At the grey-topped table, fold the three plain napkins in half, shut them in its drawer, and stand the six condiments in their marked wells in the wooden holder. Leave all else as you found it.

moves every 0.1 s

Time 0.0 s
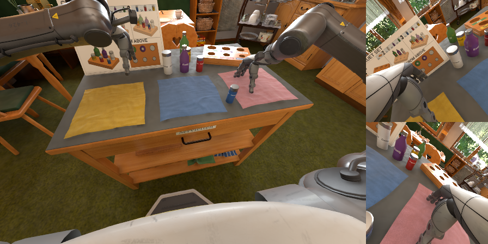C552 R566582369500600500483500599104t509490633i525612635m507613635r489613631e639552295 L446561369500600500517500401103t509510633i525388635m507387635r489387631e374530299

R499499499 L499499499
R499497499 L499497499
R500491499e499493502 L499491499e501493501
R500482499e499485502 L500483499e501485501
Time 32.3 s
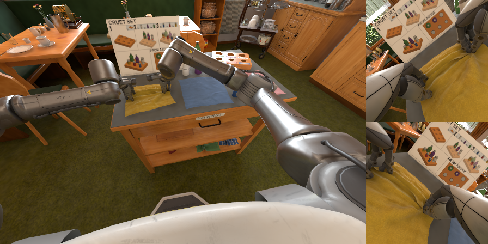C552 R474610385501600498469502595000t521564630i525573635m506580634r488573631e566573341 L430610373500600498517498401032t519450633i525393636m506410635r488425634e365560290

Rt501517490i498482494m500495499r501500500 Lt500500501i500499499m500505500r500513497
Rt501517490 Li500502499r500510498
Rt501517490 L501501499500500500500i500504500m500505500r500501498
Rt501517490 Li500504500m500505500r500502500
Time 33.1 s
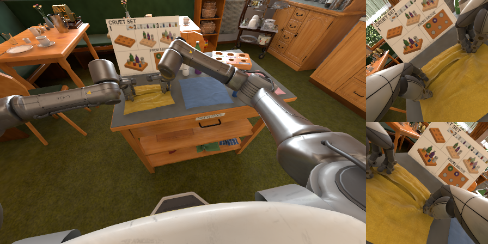C552 R474610385501600499469501595000t521564630i525574636m507579634r489572631e566573341 L430610373500600499517499401026t518450634i525400636m506415635r488440632e365560290

Rt501517490 Li500504500m500505500r500506500
Rt501517490 Lt500502500i500504500m500505500r500506500
Rt501517490 Li500504500m500505500r500505499
Rt501517490 Lt500502500i500504500m500505500
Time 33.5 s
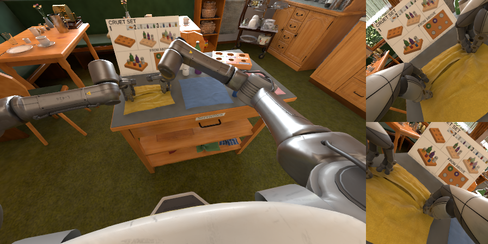C552 R474610385501600499469501595000t521564630i525574636m507579634r489572631e566573341 L430610373500600500517500401024t518451634i524405636m507417636r488447632e365560290

Rt501517491 Lt500502500i500504500m500501500
Rt501517491 Li500504500
Rt501517490 Li500504500
Rt501517490i498481494m500495499 Lt500502500i500505500
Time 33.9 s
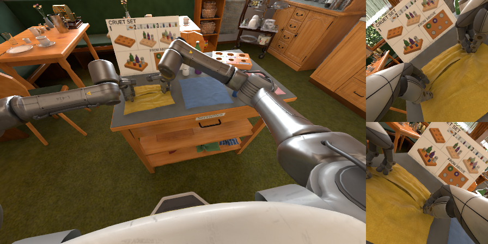C552 R474610385501600499469501595000t521564630i525574636m507579634r489572631e566573341 L430610373500600500517500401023t518453634i524410636m507417635r488448631e365560290

Rt501517490 Li500505500m500501500
Rt501517490 Li500505500
Rt501517490 L501501499t500502500i500505500
Rt501517490 Li500505500
Rt501517490 Lt500502500i500505500
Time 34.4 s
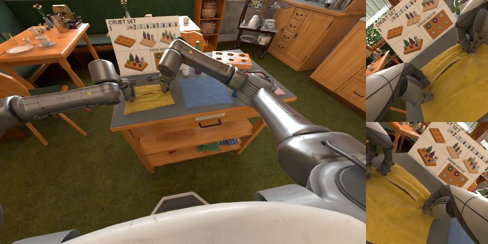C552 R474610385501600499469501595000t521564630i525573636m507579634r489572631e566573341 L430610373500600500517500401023t517456634i524416636m507417635r488448631e365560290

Rt501517490 Lt500502500i500505500
Rt501517490 Lt500502500i500506500
Rt501517490 Lt500502501
Rt501517490 Lt500497499i500504499m500502500r500489501
Rt501517490 Lt501485494i500511498m500505499r500475500
Rt501517490 Lt500499500i500502500m500503500r500502500
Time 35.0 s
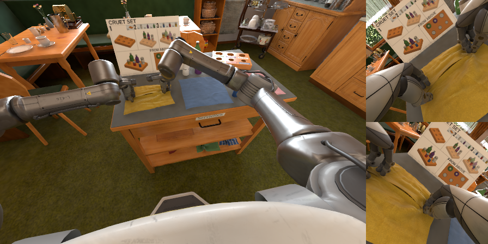C552 R474610385501600499469501595000t521564630i525573636m507579634r489572631e566573341 L430610373500600500517500401016t518453633i525421635m507418635r488437632e365560290

Rt501517490 Lt499502502i500498500m500505500r500506500
Rt501517490 Lm500505500r501505499
Rt501517490 Lt500499501r501500499
Rt501517490 Lt501496500m500505500r500504500
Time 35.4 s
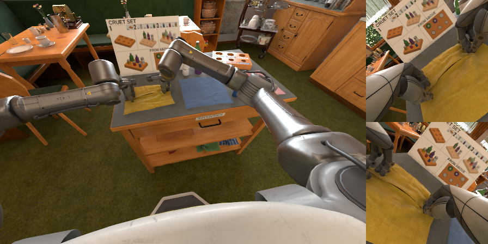C552 R474610385501600499469501595000t521564630i525573636m507579634r489572631e566573341 L430610373500600499517499401017t518454635i525420635m507422635r489440631e365560290

Rt501517490 Lt501496500m500505500r500504500
Rt501517490 Lm500505500r500505500
Rt501517490 Lm500506500r500504500
Rt501517490 Lt500497499i500501500m500502500r500496501
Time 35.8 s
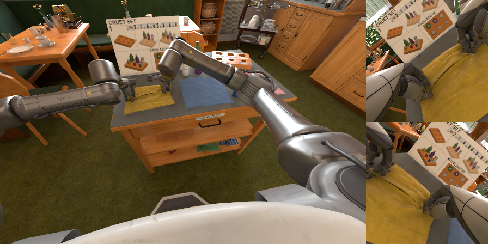C552 R474610385501600499469501595000t521564630i525573636m507579634r489572631e566573341 L430610373500600500517499401012t518451635i525419635m507425636r489446632e365560290

Rt501517490 Lt501485494i500508499m500505498r500481500
Rt501517490 Lt503475488i499515497m499508497
Rt501517490 Lt503474486i499515496m499509496
Rt501517490 Lt502480489m500509497r500496500
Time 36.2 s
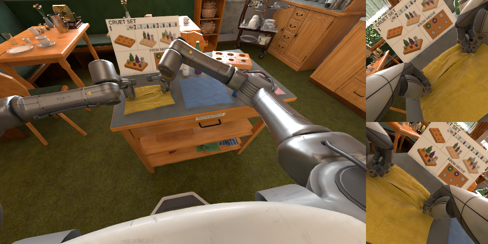C552 R474610385501600499469501595000t521564630i525573636m507579634r489572631e566573341 L430610373500600499517499401000t520439630i525425634m506427635r489429631e365560290

Rt501517490 Lt501481490r500499500
Rt501517490 Lt501482490
Rt501517490 Lt501482490i499513497
Rt501517490 Lt501482490
Rt501517490 Lt501482490
Rt501517490 Lt501482490
Rt501517490 L500500499t501482490
R500500499500500501500t501517490 Lt501482490
Rt501517490 Lt501482490
Rt501517490 L500499499t501482490
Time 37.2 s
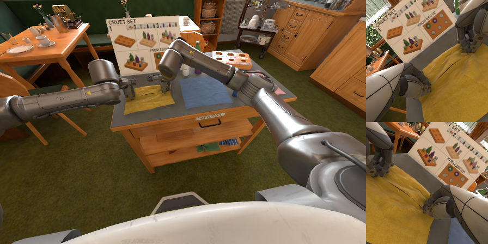C552 R474610385500600499469501595000t521564630i525573636m507579634r489572631e566573341 L430610372500600499517499401000t521438630i525424634m507428635r489428631e365560290

R500499499t501517490e498504499 Lt501482490
R500499499501500500500t501517490 L500499499501500500500t501482490
Rt501517490 Lt501482490
R501499499t501517490 Lt501482490
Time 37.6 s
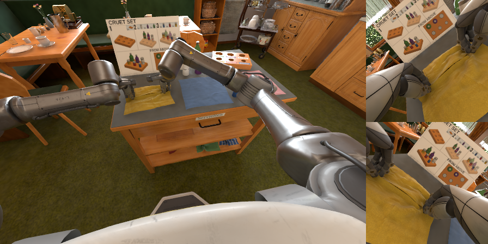C552 R474610385500600500469500595000t521564630i525574636m507578634r489572631e566574341 L430610372500600500517500401000t521438630i525424635m507428635r489428631e365560289

Rt501517490 L501499500t501482490
R501498500t501517490 L501498500t501482490
R501497500t501517490 L501497500t501482490i499514497
R501494499t501517490 L500495499t501482490
